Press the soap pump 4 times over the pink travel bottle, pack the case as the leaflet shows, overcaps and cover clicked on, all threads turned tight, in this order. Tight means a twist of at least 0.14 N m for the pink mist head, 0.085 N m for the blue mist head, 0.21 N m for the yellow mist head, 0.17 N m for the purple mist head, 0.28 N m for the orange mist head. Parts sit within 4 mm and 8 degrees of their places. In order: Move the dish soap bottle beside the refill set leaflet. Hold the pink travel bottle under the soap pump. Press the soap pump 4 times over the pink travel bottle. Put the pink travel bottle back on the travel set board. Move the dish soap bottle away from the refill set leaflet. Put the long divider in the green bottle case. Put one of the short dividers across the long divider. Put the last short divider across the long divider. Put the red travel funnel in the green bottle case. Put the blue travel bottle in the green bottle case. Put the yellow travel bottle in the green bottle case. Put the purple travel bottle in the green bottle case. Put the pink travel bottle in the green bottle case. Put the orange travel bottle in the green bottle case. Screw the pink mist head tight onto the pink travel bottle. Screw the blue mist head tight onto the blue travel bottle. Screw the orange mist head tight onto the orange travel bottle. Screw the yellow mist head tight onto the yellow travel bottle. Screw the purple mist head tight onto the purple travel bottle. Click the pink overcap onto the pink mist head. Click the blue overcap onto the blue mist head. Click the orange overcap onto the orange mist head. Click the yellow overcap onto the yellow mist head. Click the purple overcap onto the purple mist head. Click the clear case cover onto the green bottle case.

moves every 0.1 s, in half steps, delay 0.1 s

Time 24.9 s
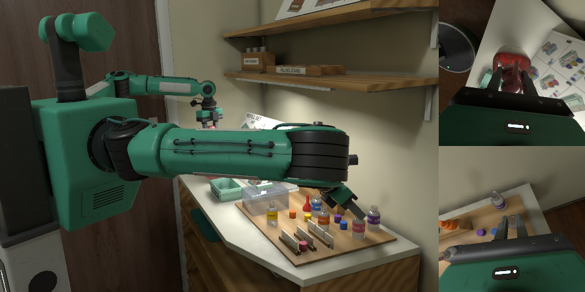C514 R594616485566574510515500401018e538544393 L486590629500600500568500574042e393523620

L522492478500430498500e529492487
L522490478498430500500e533494486
R496494499 L520492481498434500500e531492485
R496478499 L515492486500446500500e524494488
R496454501 L508494489500462498500e518498493
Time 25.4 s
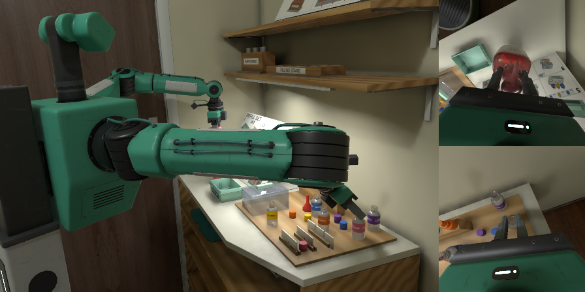C514 R594615485566574510515500401018e537543393 L492590624500600500512500599042e400520617

R488426512500498500500 L503502492500478498500e511504496
R475410526500496500500 L499508496e513510498
R452420550502494502500 L498512498500498500500e513512498
R431440577504490503500 L498510500e510512500
R421460591504490503500 L496504499e508506499
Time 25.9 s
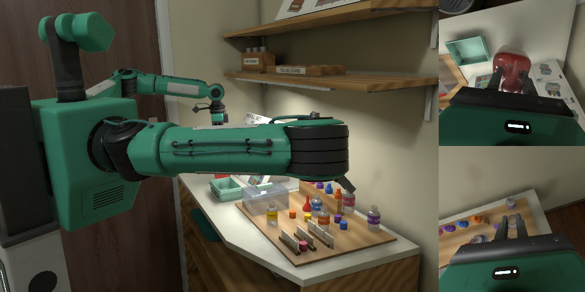C514 R584596496564575514520502402018e539538396 L493594623500600500502500600042e401522617

R414476594502492502500 L496502499500500500522e507502497
R412484596503486507500 L496500499
R411488598504478511500e522476583 L496498501
R411490600504476513500e518474579
R411488600504476513500e515478584 L496496499
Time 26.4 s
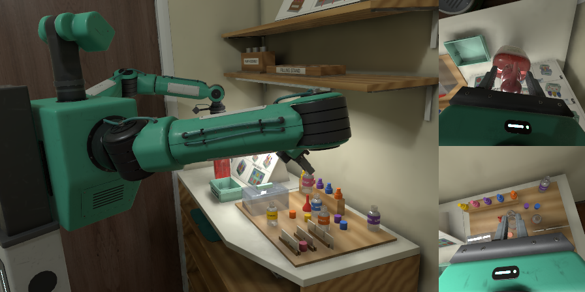C514 R560592523555579526535506406018e545531418 L493594623500600500502500600064e401521617

R409490599504476511500e513484588 L496478499
R409490597504478509500e507482595 L496454499
R409490597504480509500 L496436497
R412490596504480511500 L496428497
R412492596504480509500 L498436500
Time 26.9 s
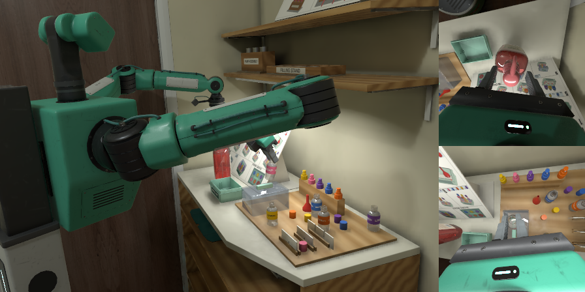C514 R536590550541583538552513416018e547526444 L493582623500600500501500600064e400516615

R411492598504482509500e488494601 L498450500e506480491
R409492597504482509500e482492602 L498458500
R410490595503482509500 L496460497500498500460
R410492594503482509500 L497460495495492507460
R412492592505482507500 L497464495491488515460
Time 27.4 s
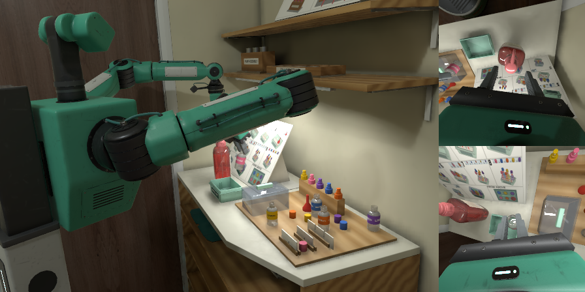C514 R511588577526585546564520426018e542525472 L493569623498600499499501600038e401511613

R422492585505484507500 L499476494489484518462
R432494573503486507500 L499486494487484518500
R448494554503490505500e474504552 L499492496489488514500
R466494532504492503500 L497494495494492511500
R483494513 L497496495497496506500
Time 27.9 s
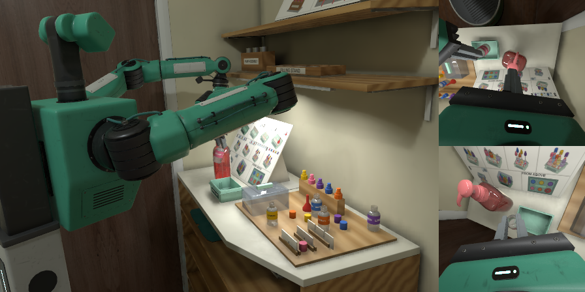C514 R494587595517585550571525434018e534526489 L493566623484598488486510598000e410513609

hold
hold
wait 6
R501498496 L501498496
hold
hold
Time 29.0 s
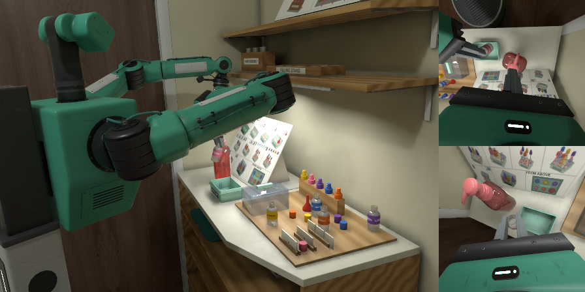C514 R494587595516585551571525435018e534526489 L493566622484598487485510598000e411513609

hold
R487500514
R474502530
R464506544
R455506557
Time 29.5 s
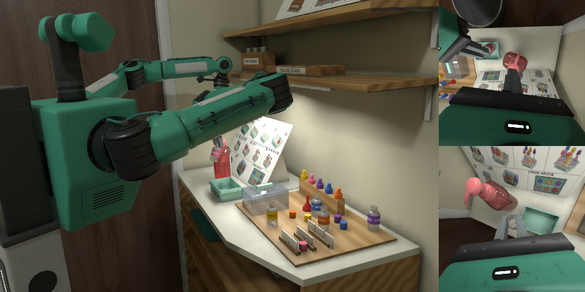C514 R491587600516585551571525435018e530527495 L493566622484598487485510598000e411513609

R450506562500500502500
R450506562
R457504557
R470502554 L499500496
R492500543 L501514496500498500500
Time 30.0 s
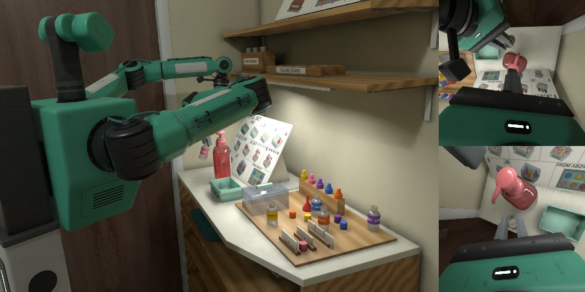C514 R478590617515585550571526435018e517531511 L493566623484598487485511598000e411513609

R512500533 L503528496e512514500
R520498522 L505532497e513514498
R516498513 L505528495
R507498505 L501516496
R502496500 L498504498
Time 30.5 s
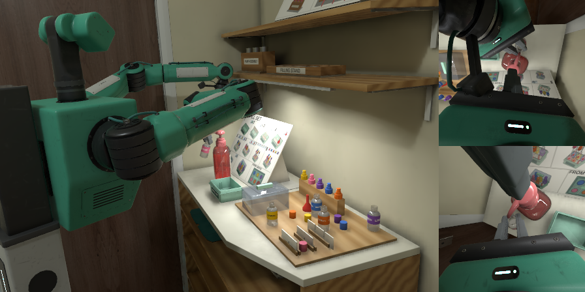C514 R481590625515585550571526435018e515532514 L494573622484598487485511598000e411516609

hold
hold
hold
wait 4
L501496496
hold
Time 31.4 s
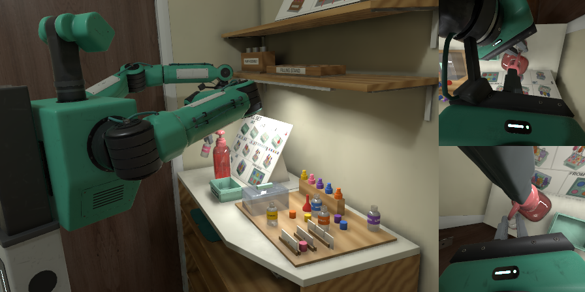C514 R481590625515585550571526435018e515532514 L494574622484598487484511598000e411516609

hold
L499498496
hold
L499500496
R499498496 L500506498
R497498495 L500514498
L501526496502500500500
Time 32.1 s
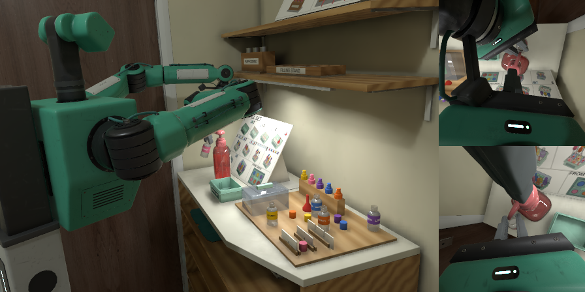C514 R481590625515585550571526435018e515532514 L494575622484598487484511598000e412517610

L499534496
L498538498
L498540498
L498534498
hold
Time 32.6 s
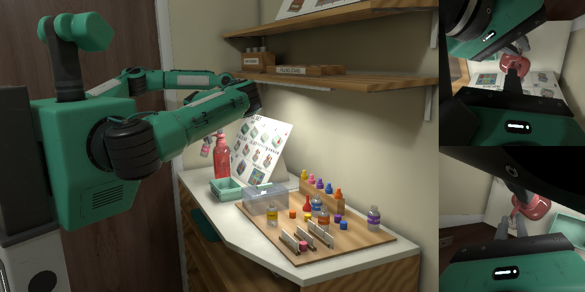C514 R480590624515585551571526435018e515532514 L494582622485598488484510598000e412521611

hold
hold
hold
hold
hold
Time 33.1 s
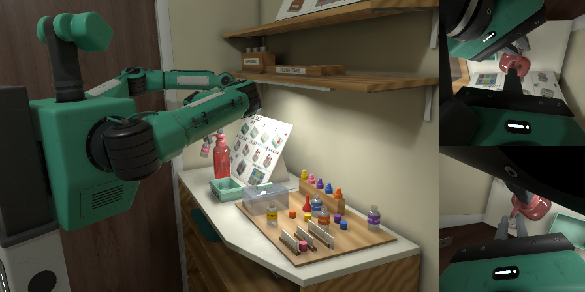C514 R481590625515585550571526435018e515533514 L495582622485598488484510598000e412521611

R502500500
hold
hold
hold
hold
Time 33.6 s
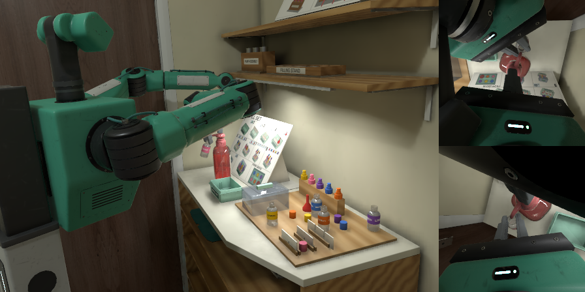C514 R481590625515585550571526435018e515533514 L495582622485598488484510598000e412521611

hold
hold
hold
hold
hold
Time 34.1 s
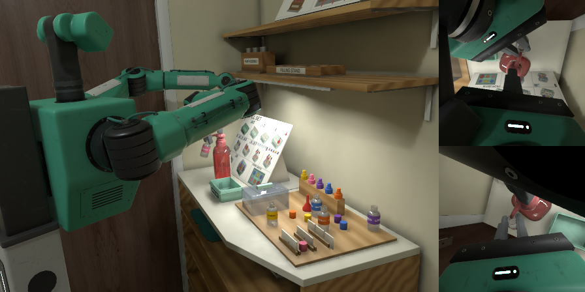C514 R481590625515585550571526435018e515533514 L495582622485598488484510598000e412521611

hold
hold
hold
hold
hold
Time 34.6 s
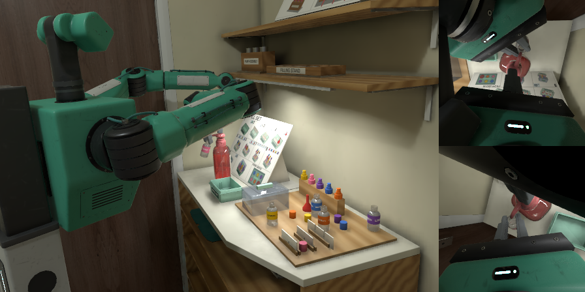C514 R481590625515585550571526435018e515533514 L495582622485598488484510598000e412521611

hold
hold
hold
hold
hold
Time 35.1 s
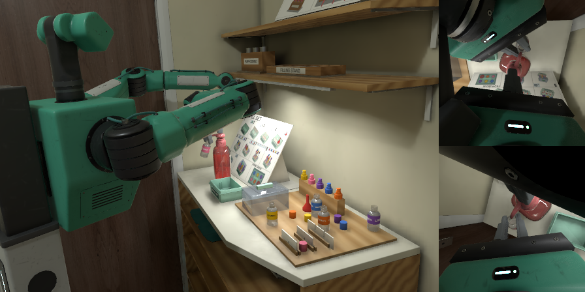C514 R481590625515585550571526435018e515533514 L495582622485598488484510598000e412521611

hold
hold
hold
hold
L498502498e507498495
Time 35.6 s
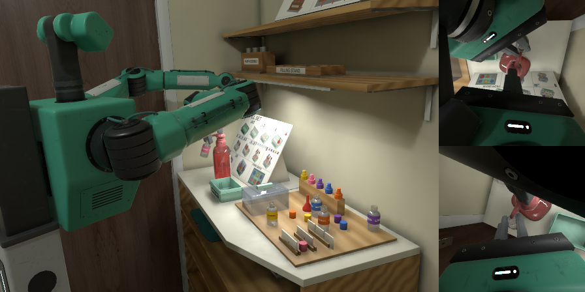C514 R481590625515585550571526435018e515533514 L495582622485598488484510598000e412521611

L498484498e507492493
L498476498e505492493
L496478497e505494495
L496484497
L499492496
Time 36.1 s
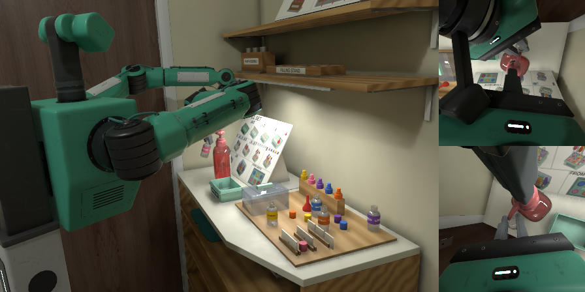C514 R481590625515585550571526435018e515533514 L494577622484598488484510598000e411518610

L499514496
L499532496
L500538498
L500542498
L498534498
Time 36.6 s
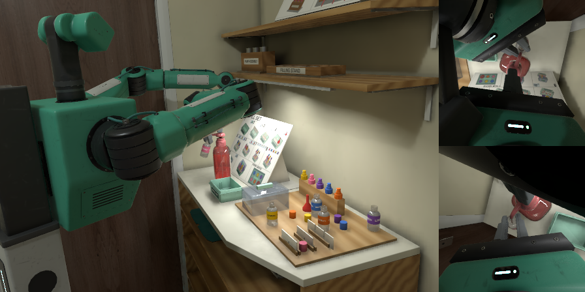C514 R481590625515585551571526435018e515532514 L494582622484598488484510598000e412520611

L498524498
L500506498
L498486498e509494494
L498474498e508488491
L498474498e507492493
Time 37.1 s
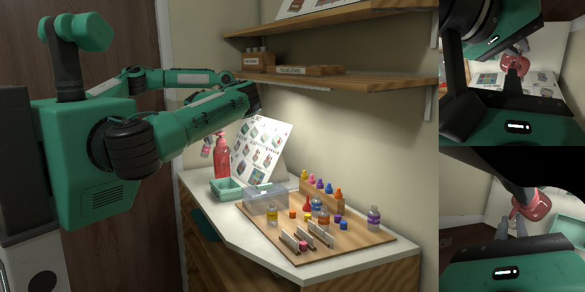C514 R481590625515585550571526435018e515533514 L494579622484598488484510598000e412518610

L498484498
L499494496
L499514496
L498530498
L498538498
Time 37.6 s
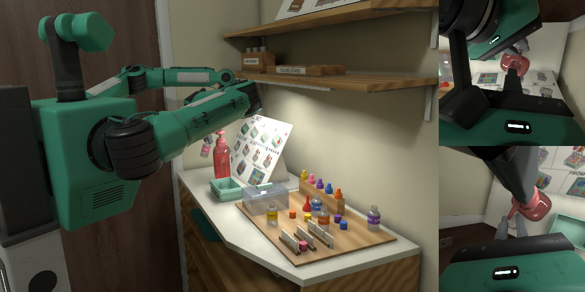C514 R481590625515585550571526435018e515532514 L494580622484598488484510598000e412519610

L498542498
L498532498
L498524498
L498506498
L498486498e509496494
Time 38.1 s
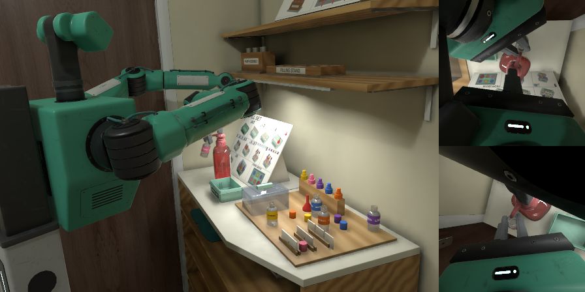C514 R481590625515585550571526435018e515533514 L494582622484598488484510598000e412520611

L498474498e506488491
L498474498e508490491
L498484498
L499494496
L499514496
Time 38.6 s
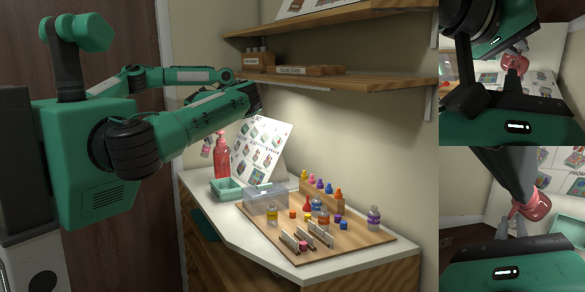C514 R481590625515585550571526435018e515533514 L494577622484598488484510598000e412517610

L498530498
L498538498
L498542498
L500534498
hold
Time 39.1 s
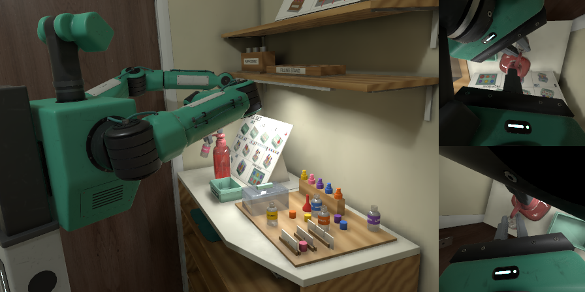C514 R481590625515585551571526435018e515533514 L494582622485598488484510598000e412520611

hold
hold
hold
hold
hold
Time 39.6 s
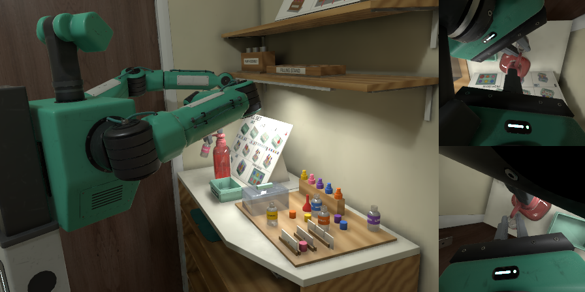C514 R481590625515585551571526435018e515533514 L494582622485598488484510598000e412521611

hold
hold
hold
hold
hold
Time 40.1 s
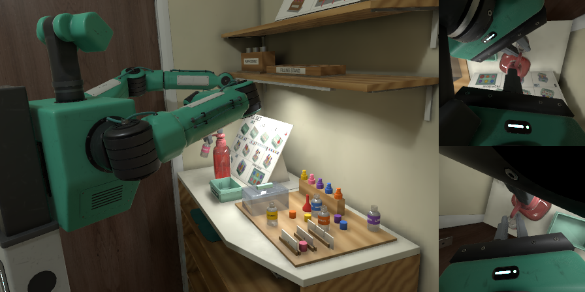C514 R481590625515585551571526435018e515533514 L494582622485598488484510598000e412521611

hold
hold
hold
hold
hold
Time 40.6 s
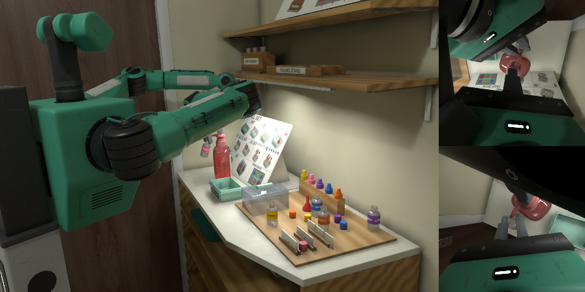C514 R481590625515585551571526435018e515533514 L494582622485598488484510598000e412521611

hold
hold
hold
hold
hold
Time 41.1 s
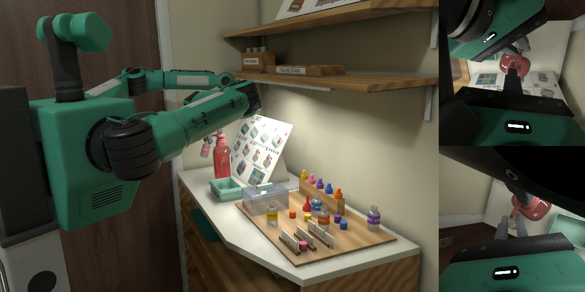C514 R481590625515585551571526435018e515533514 L494582622485598488484510598000e412521611

hold
hold
hold
hold
hold
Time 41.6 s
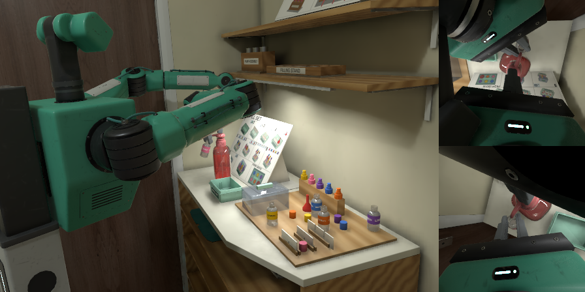C514 R481590625515585551571526435018e515533514 L494582622485598488484510598000e412521611

hold
hold
hold
hold
hold
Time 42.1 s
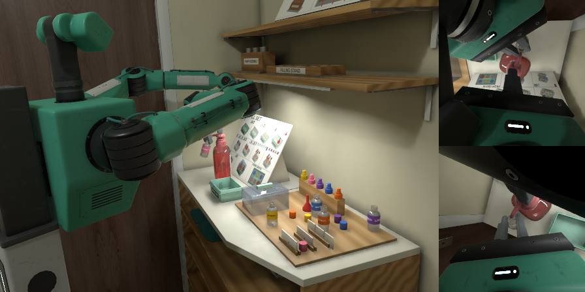C514 R481590625515585551571526435018e515533514 L494582622485598488484510598000e412521611

hold
hold
hold
hold
hold
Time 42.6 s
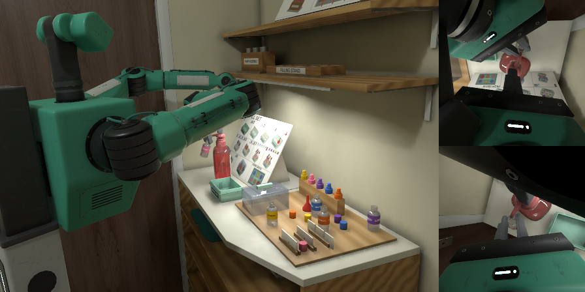C514 R481590625515585551571526435018e515533514 L494582622485598488484510598000e412521611

hold
hold
hold
hold
hold
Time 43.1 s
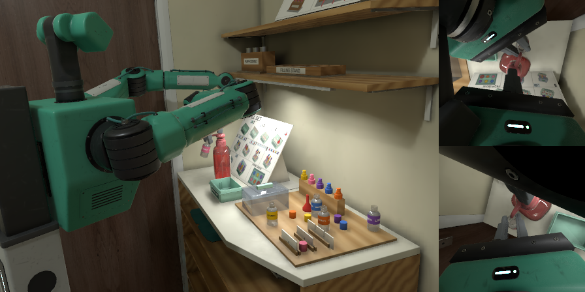C514 R481590625515585551571526435018e515533514 L494582622485598488484510598000e412521611

hold
hold
L498506498
L498486498e505492495
L498474498e505486493
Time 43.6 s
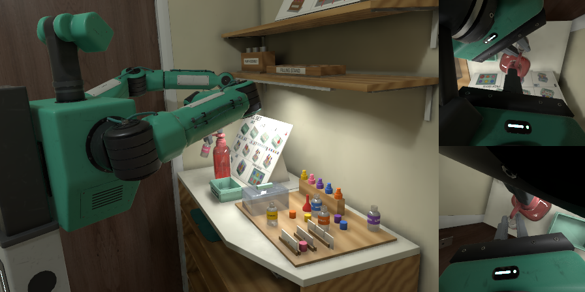C514 R481590625515585550571526435018e515533514 L495580622484598487484510598000e412519610

R497496495 L498472498
R492498488 L498470498
R485498481 L499462496
R475498469 L497464495
R471498460 L499472496500500500540
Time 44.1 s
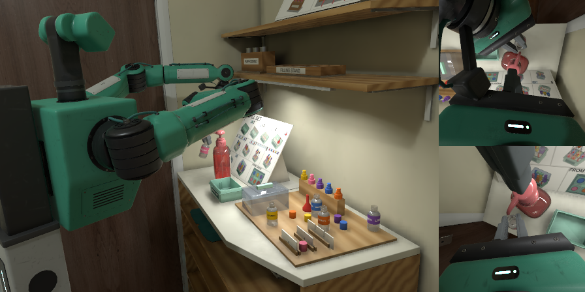C514 R478590621515585550571526435018e516531513 L494572622484598488484510598000e411516609

R491498458500502500500 L498488498503504494540
R522498457500504498500 L500500498508510489540
R549498444499508496500 L500504500513514484540
R568498425497512493500 L500506500514516480524e467486512
R579498409497514493500 L498504500511514482500
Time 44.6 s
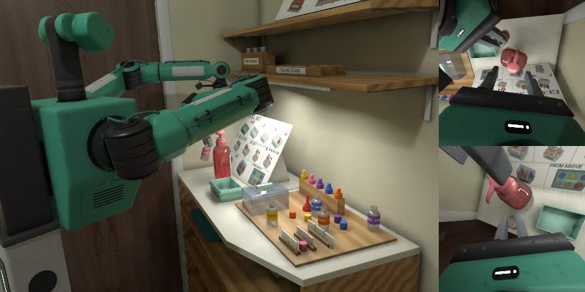C514 R486590607521585549568523431018e525528503 L494572623494600496495503600063e405512612

R585498401497514493500e555484419 L498502498508510487500
R587498400497516493500e552486414 L501498496505506495500
R589498400497516493500e547488411
R587498400497516493500e543490406 L500500498
R587498400497516493500e537494407
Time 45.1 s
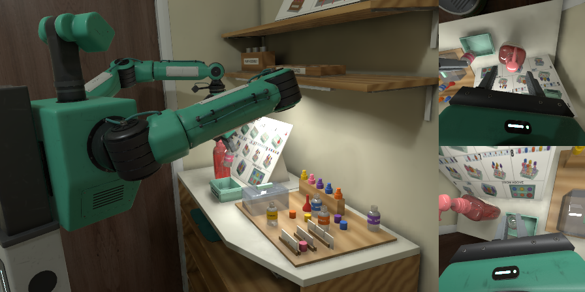C514 R510590580533584544559518421018e539524478 L495572623500600501500499600063e401511613

R587498402497514491500
R585500400497516491500
R585498401497516491500
R587498402497516493500
R587498402497518493500e509502404
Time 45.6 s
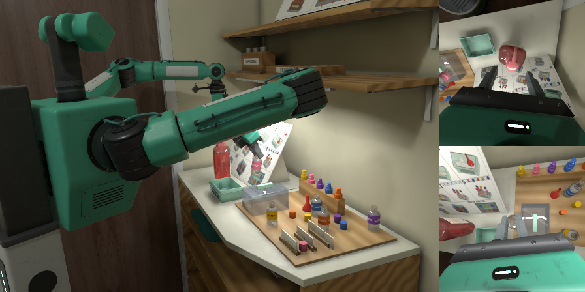C514 R534589553545581537548513413018e546524449 L495572623500600501500499600063e402511613

R587500400496520491500
R585500400496520489500
R585502401498520489500
R585504401497516491500
R583504401497512493500e486520408
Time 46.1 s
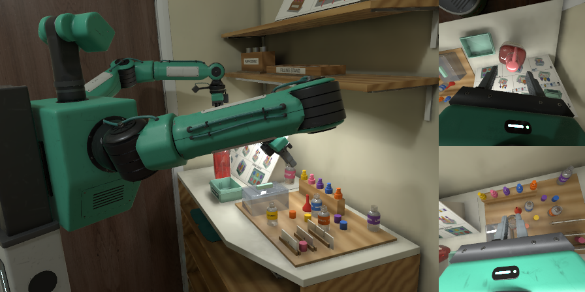C514 R559590526557578526533508406018e546529422 L495572623500600501500499600063e402511613

R583506403497512495500e482518409
R581510403497512495500e479526415
R583516403495512495500e479532427
R580522405495514493500e478528433
R578532406495514493500e479528447
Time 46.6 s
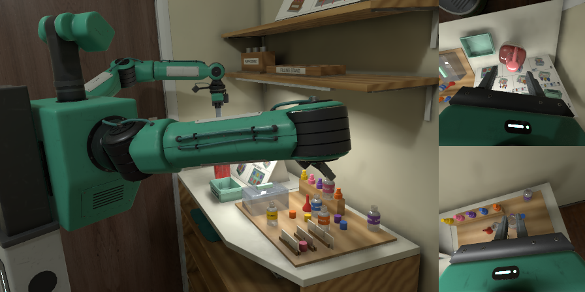C514 R582595499563576517522503403018e539536398 L495572622500600501500499600063e402511613

R570540415497514493500e483526460
R547562439499510496500
R524576470498504498500
R506566489
R498544500
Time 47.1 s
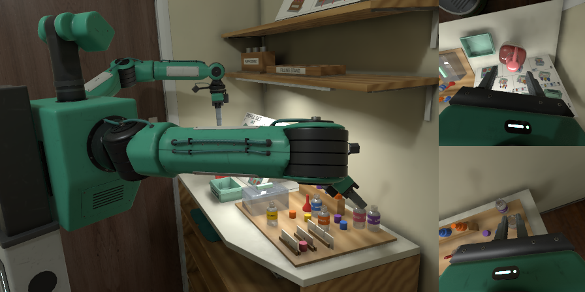C514 R595612485566574510515500401018e537542393 L495572623499600501500499600063e402511613

R496526501
R496514499
R496510499
R498510500e503512505
hold
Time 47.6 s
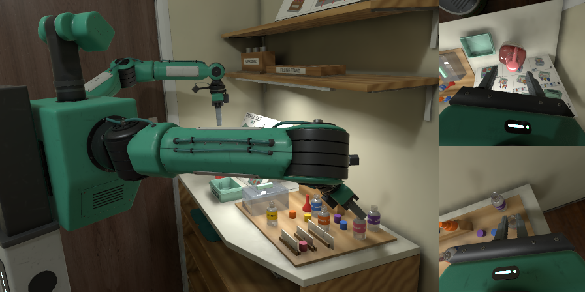C514 R594616485566574510515500401018e538544394 L495572622500600501500499600063e402511613

R498506500
hold
hold
hold
hold
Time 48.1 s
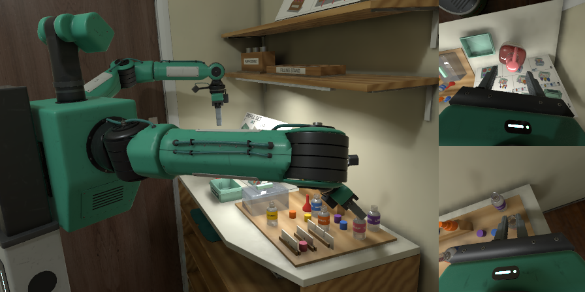C514 R594616485566574510515500401018e538544394 L495572622500600501500499600063e402512613

L498500502
L497500504
L497500504
hold
hold
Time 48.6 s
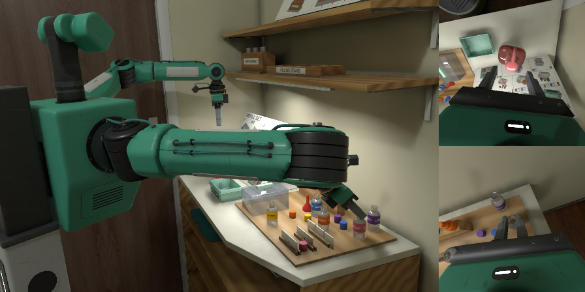C514 R594616485566574510515500401018e538544394 L495572623500600501500499600063e402512613

hold
hold
hold
hold
hold
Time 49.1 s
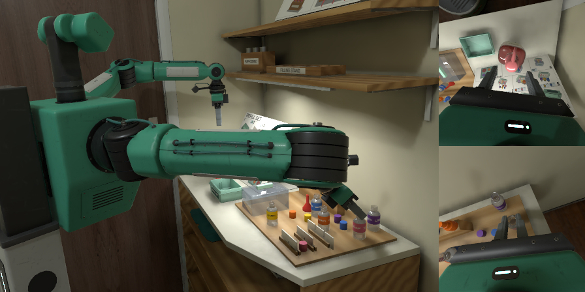C514 R594616485566574510515500401018e538544394 L495572623500600501500499600063e402512613

hold
hold
hold
hold
hold
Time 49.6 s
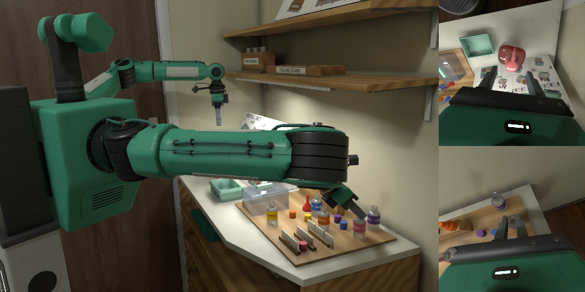C514 R594616485566574510515500401018e538544394 L495572623500600501500499600063e402512613

hold
hold
hold
hold
hold
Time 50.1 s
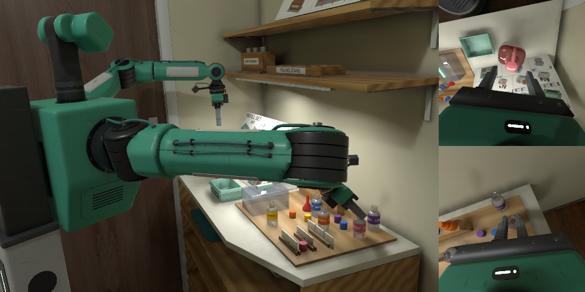C514 R594616486567574510515500401018e538544394 L495572623500600501500499600063e402512613

hold
hold
hold
hold
hold
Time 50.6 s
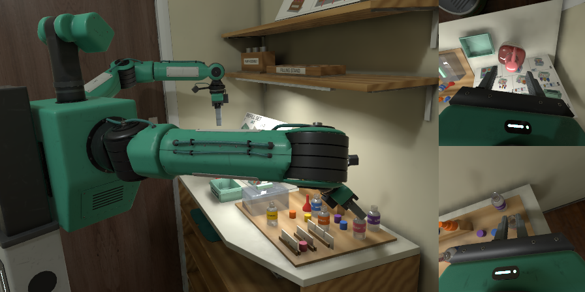C514 R594616486567574511515500401018e538544394 L495572623500600501500499600063e402512613

hold
hold
hold
hold
hold
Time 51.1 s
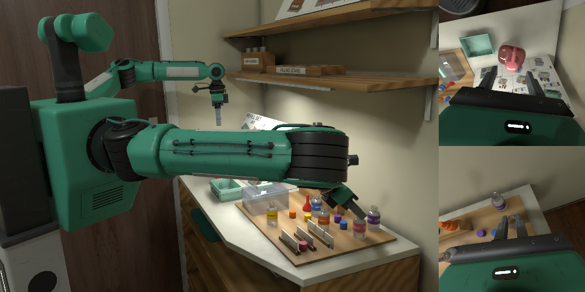C514 R594616486567574511515500401018e538544394 L495572623500600501500499600063e402512613

hold
L496514499498502498500
L496532501
L496546501
L498554500
